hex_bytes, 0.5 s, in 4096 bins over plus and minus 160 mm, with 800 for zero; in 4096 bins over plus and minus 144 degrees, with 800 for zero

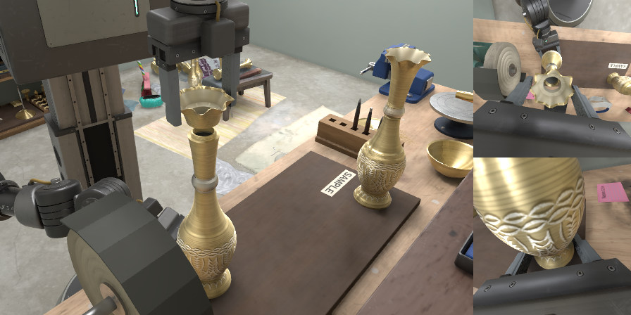R -40 561 484, 83 45 -32, -36 0 -93, 76. L -39 247 484, 0 100 1, 78 -1 63, 74. Camera 596, 1 56 83, 100 -2 0

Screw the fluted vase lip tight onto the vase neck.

8008017FF8008008006588007EF8318017FE7FD58F
